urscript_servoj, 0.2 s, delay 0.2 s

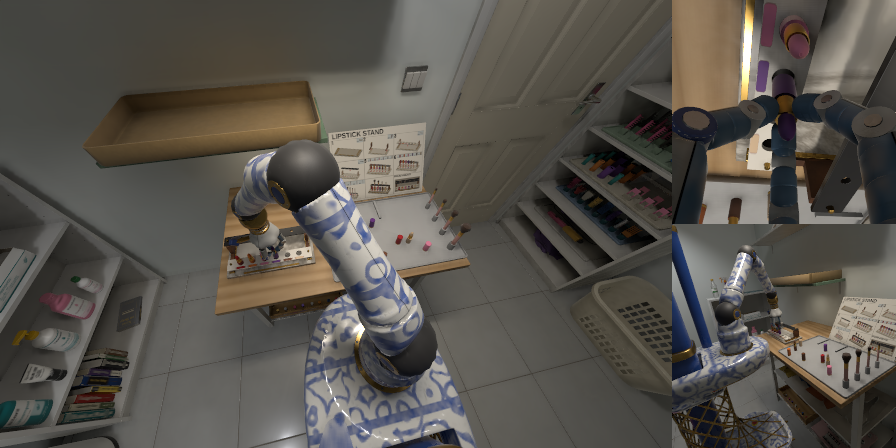R joints -35 36 4 104 -10 39 66, 440 273 89, 6 -4 -100, 94 -35 7, 10, tips 0 -13 146, 13 8 146, -11 6 147. Torso joints 505. Base. Head -11 54. Camera 12 137 771, 58 -12 -80, -20 -98 0
servoj([-0.6129, 0.6323, 0.0615, 1.8173, -0.1689, 0.6807, 1.1470])
rq_move(236)
set_thumb([0.000, -0.013, 0.146])
set_index([0.013, 0.008, 0.146])
set_middle([-0.011, 0.006, 0.147])
set_torso([0.505])
set_base([0.000, 0.000, 0.0000])
set_head([-0.1985, 0.9341])

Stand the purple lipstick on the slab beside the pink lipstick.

servoj([-0.5551, 0.6253, 0.0980, 1.8443, -0.1309, 0.6276, 1.0931])
rq_move(255)
set_thumb([0.000, -0.006, 0.143])
set_index([0.005, 0.003, 0.142])
set_middle([-0.002, 0.002, 0.142])
set_head([-0.1970, 0.9341])
